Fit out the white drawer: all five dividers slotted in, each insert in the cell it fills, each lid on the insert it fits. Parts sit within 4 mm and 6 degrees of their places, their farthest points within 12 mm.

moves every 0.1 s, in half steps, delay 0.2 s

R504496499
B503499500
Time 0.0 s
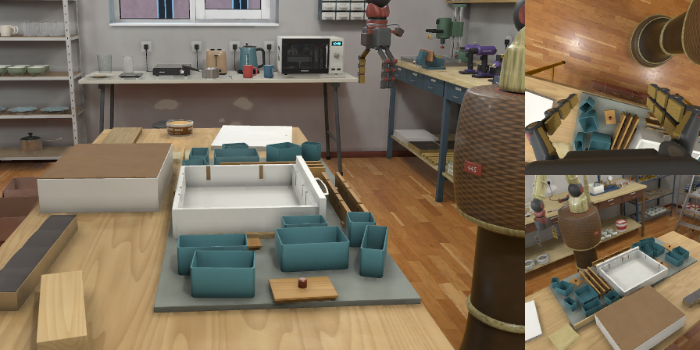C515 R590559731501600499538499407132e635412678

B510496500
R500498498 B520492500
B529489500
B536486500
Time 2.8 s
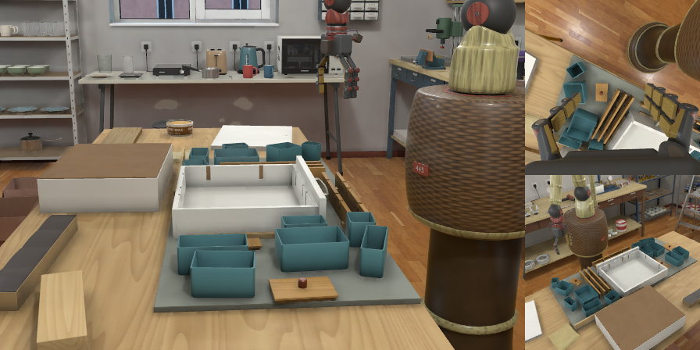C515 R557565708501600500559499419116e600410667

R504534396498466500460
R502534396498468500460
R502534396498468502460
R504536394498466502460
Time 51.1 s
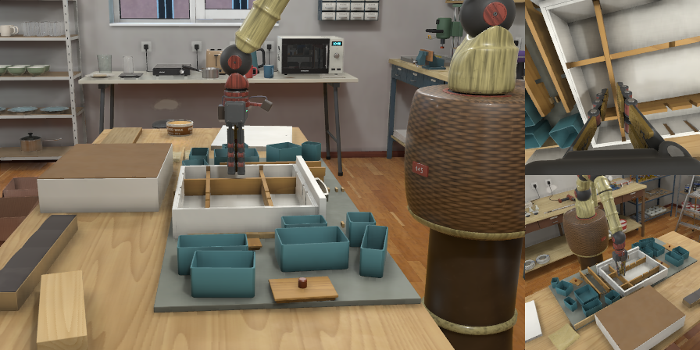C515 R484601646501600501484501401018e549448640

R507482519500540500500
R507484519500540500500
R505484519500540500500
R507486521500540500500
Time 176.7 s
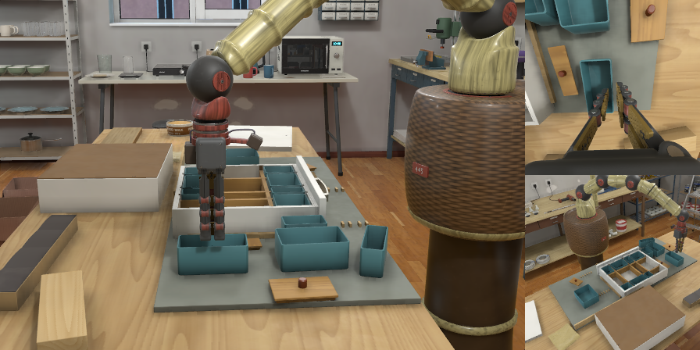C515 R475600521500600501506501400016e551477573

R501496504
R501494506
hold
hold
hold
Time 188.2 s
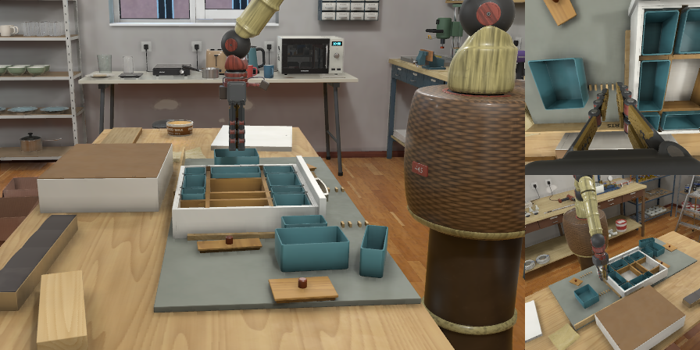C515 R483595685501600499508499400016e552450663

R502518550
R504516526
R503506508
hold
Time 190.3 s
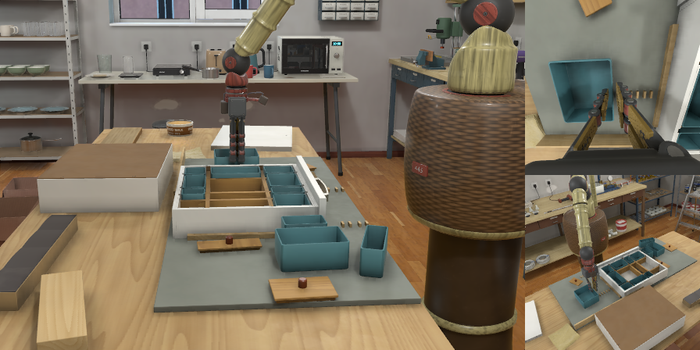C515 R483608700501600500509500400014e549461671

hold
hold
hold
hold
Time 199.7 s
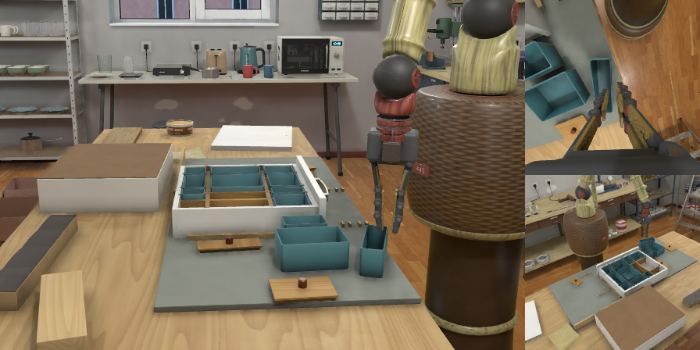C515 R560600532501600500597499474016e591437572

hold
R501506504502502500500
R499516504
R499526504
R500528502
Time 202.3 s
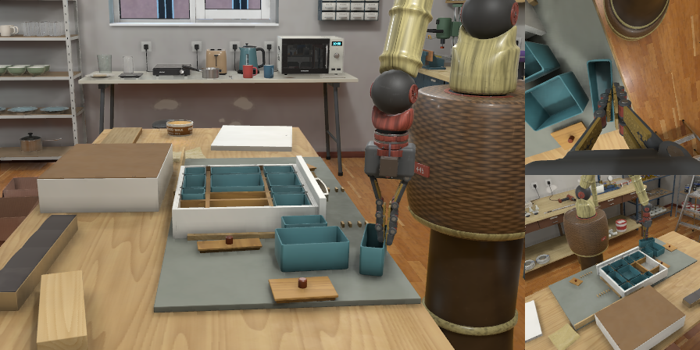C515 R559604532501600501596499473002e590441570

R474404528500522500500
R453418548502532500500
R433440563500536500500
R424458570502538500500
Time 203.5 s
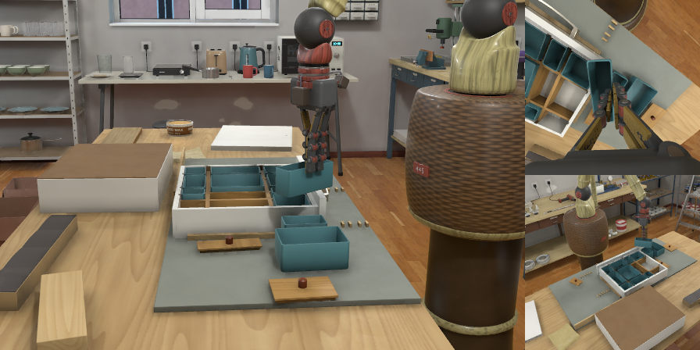C515 R521579568502600500559499419002e577427599

R419506579502538502500
R419508577502536502500
R419514577500536502500
R421518577500536502500
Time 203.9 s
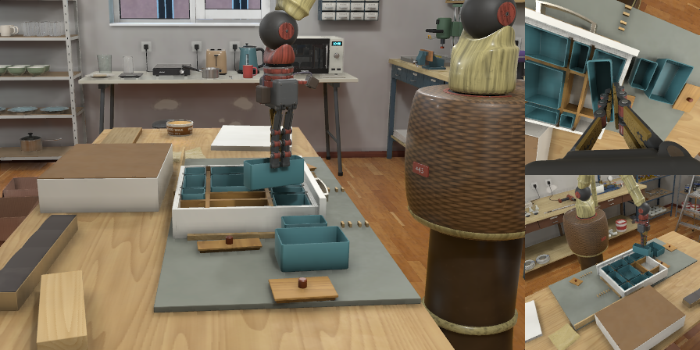C515 R504581584502600500535500406002e568431607

R428518570500534502500
R438518558502530502500
R458518541502522502500
R477516524502514502500
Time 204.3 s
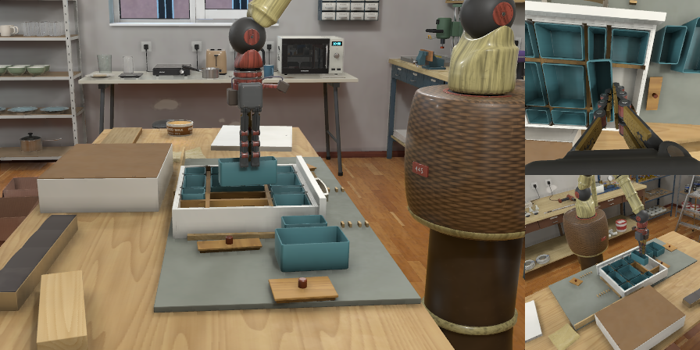C515 R489586598502600500512500401002e558438614

R491508509
hold
hold
hold
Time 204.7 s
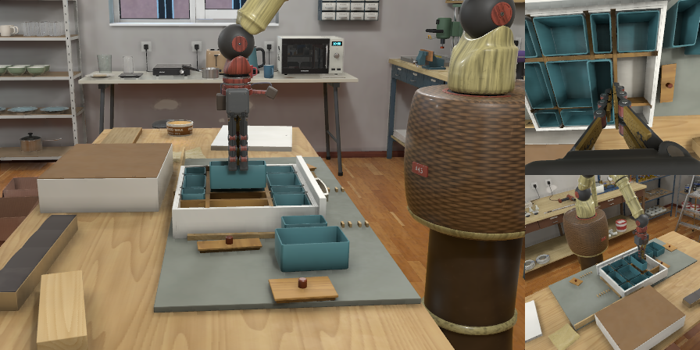C515 R486588601501600501506501400002e556441615

hold
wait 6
R504496501
hold
hold
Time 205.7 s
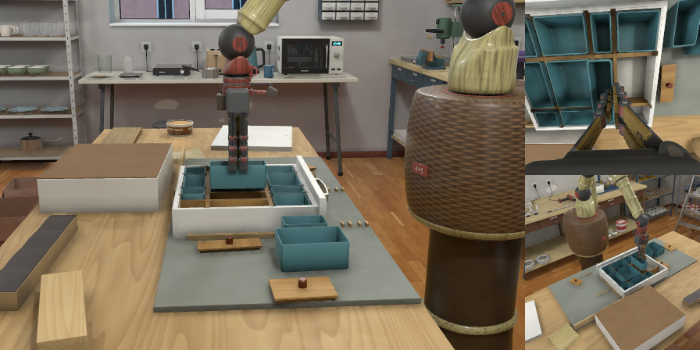C515 R486588601501600501506501400002e556441615

R502496500
hold
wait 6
R502502502
R502508500498498500500
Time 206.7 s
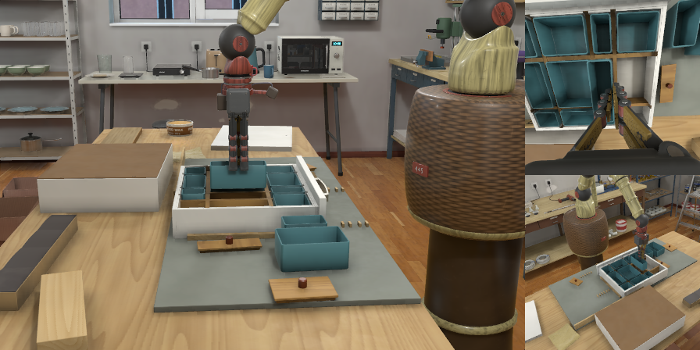C515 R486588601501600501506501400002e556441615

R502518500
R500524500
R502526502
R502522502
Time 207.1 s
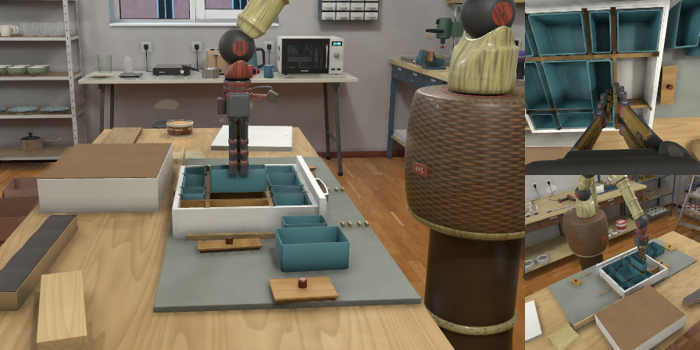C515 R486592600501600500507500400002e554444615

R504512501
hold
hold
hold
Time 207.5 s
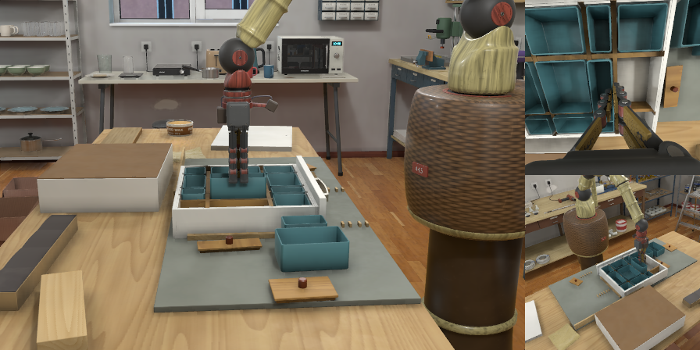C515 R486596601501600500507500400002e553446615

R502510502
R500524502
R502536502
R502536500
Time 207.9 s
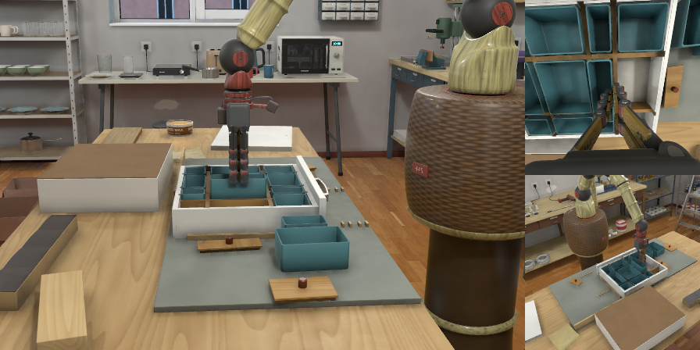C515 R486599601501600500507500400002e552448614

R502528500
R502518500
R502506502
hold
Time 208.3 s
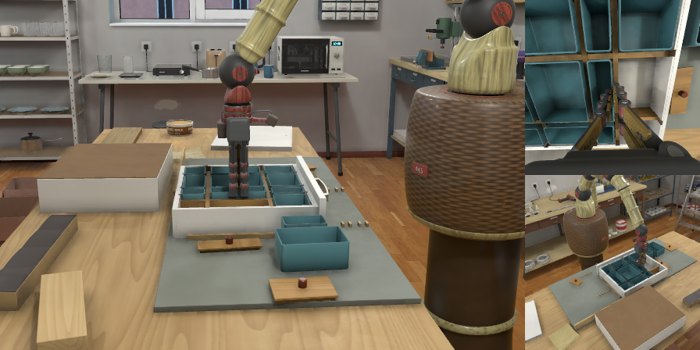C515 R486605601501600500507500400002e549452614

hold
hold
R502500500500500500510
R502500500500500500505
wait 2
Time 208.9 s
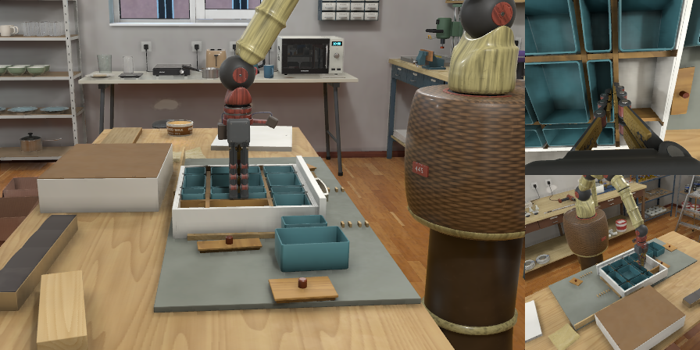C515 R486605601501600500507500400002e549453614

hold
hold
hold
hold
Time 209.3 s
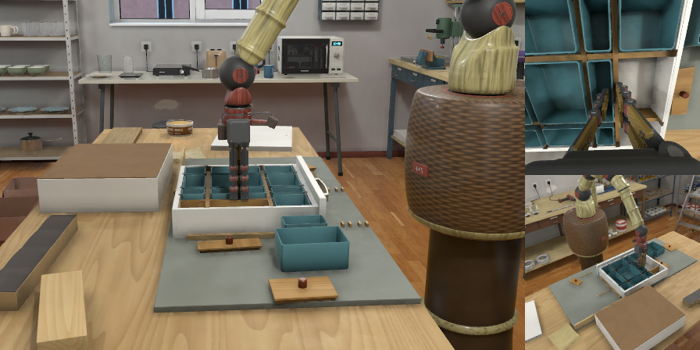C515 R486606601501600500507500400012e549453614

R502488502
R502470500
R504450489500490500505
R511442468500476500500
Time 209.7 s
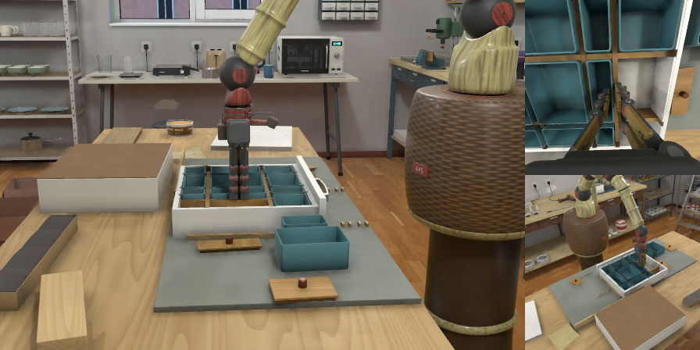C515 R486605601502600500507500400011e550451614

R519450451500466500500
R522464442500462500500
R522478442500460500500
R520484442500460500500
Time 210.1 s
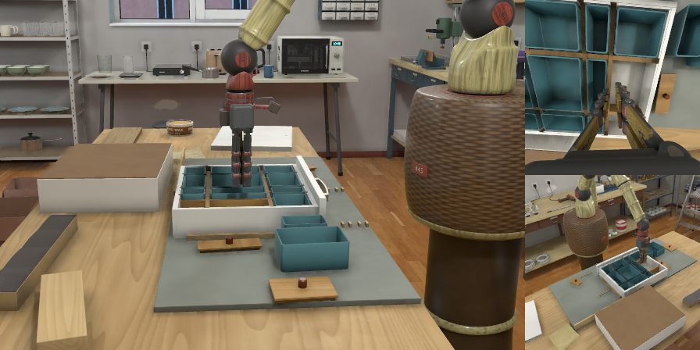C515 R488595593501600500524500403014e555444610

R520488444500460500500
R520490444498460500500
R520492444498458500500
R520494444498458500500
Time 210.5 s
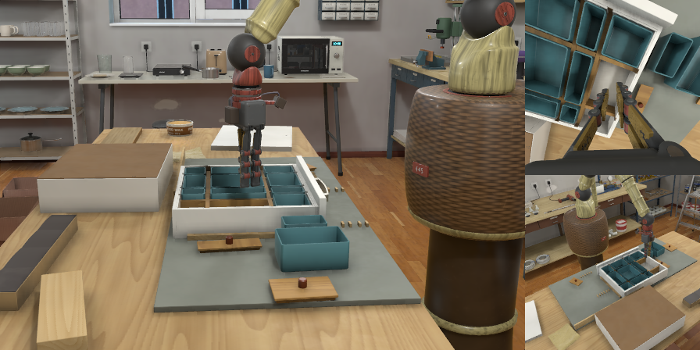C515 R492592581501600501551500414016e558443603

R520498444500460500500
R520500444500460500500
R520500444500460498500
R520500446498460498500
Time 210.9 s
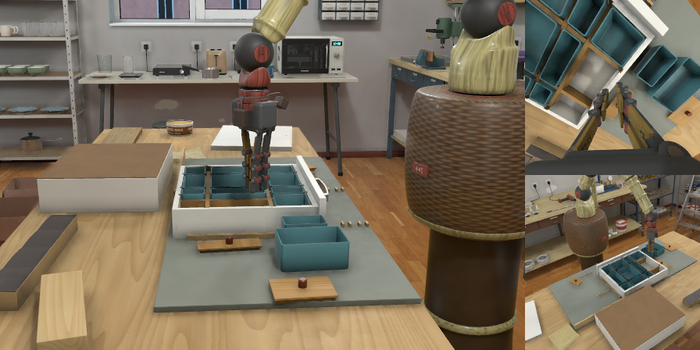C515 R496592569501600501574500433016e560443597

R520502446498460500500
R520504444498460500500
R520504444498460500500
R520506444498460500500
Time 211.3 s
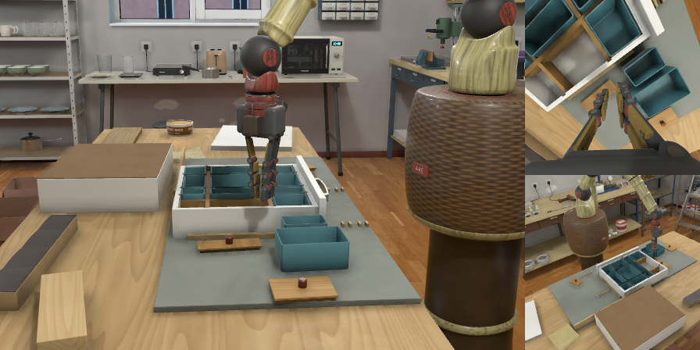C515 R500593557501600501590500457016e562445590

R520508444500460500500
R520510444500460500500
R518510447498462500500
R517514455498464498500
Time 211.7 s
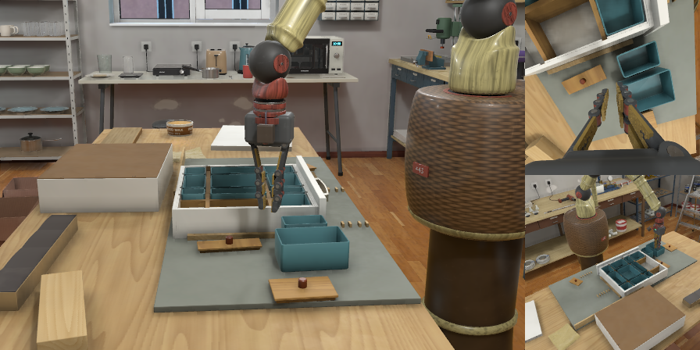C515 R504595545501600501599499485016e564448583

R515514463498472500500
R511514476500482500500
R508510489500490500500
hold
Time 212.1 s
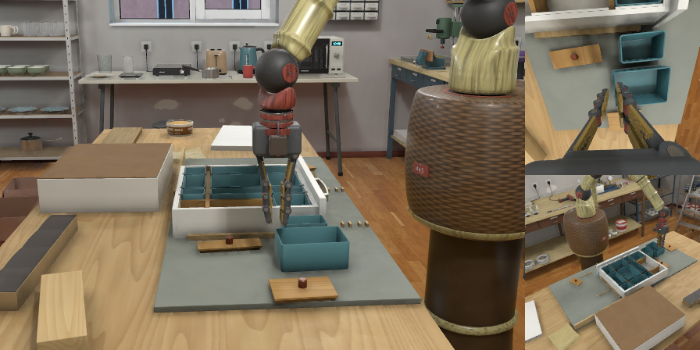C515 R507599535501600501600499508016e565452578

R500498502498498500500
hold
hold
hold
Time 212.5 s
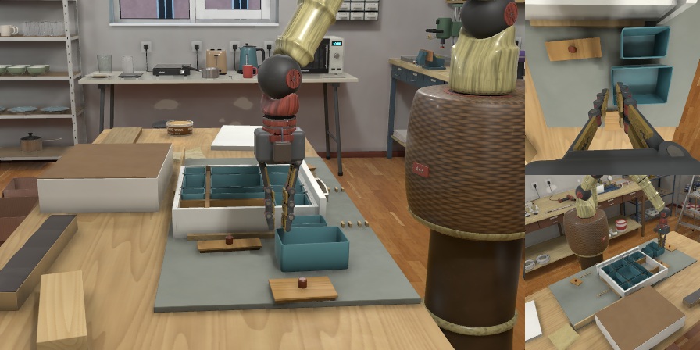C515 R507600534501600501599499511016e564453577

hold
hold
R501496504
hold
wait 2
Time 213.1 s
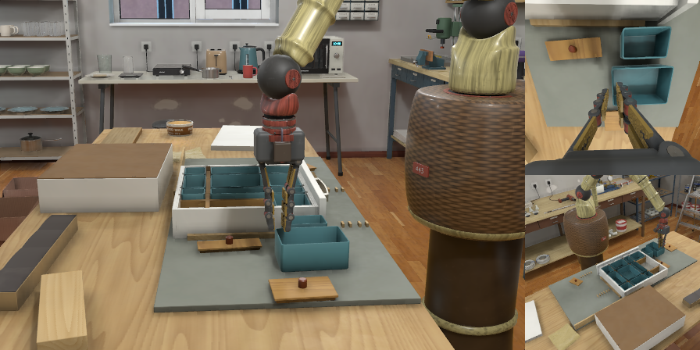C515 R507600534501600500599499511016e564453577

R501504504
R501514504500502500500
R503522506
R503524504
R500522502
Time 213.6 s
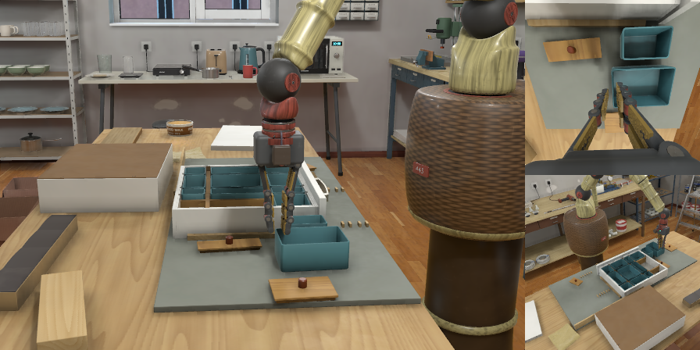C515 R507603535501600501599498510016e563455577

R502516502
R503506504
hold
hold
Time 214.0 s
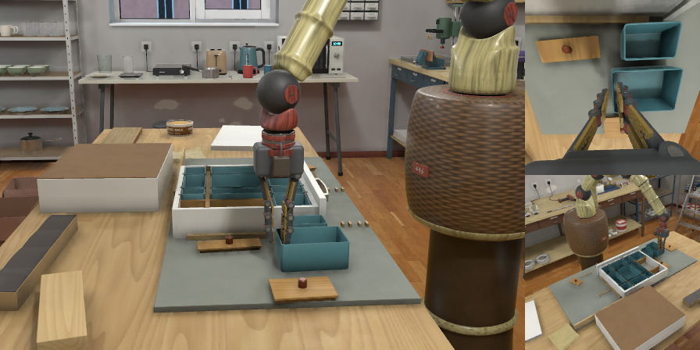C515 R507607535501600501599499510016e563458576

R500496502500500500484
hold
hold
hold
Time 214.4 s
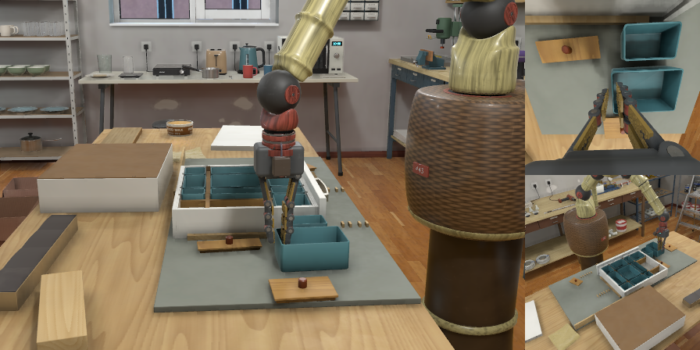C515 R507607535501600501599499510016e562458576

hold
hold
hold
hold
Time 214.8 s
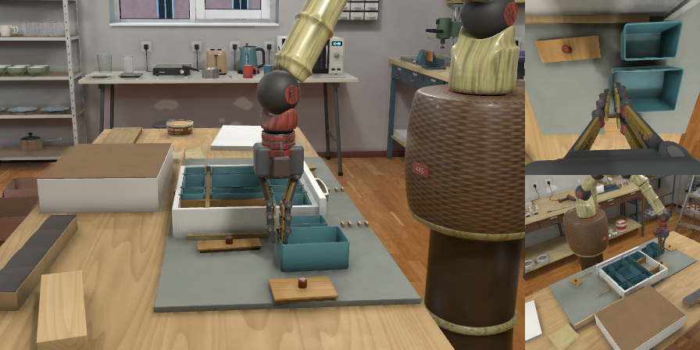C515 R507607535501600501599499510003e562458576

hold
hold
hold
hold
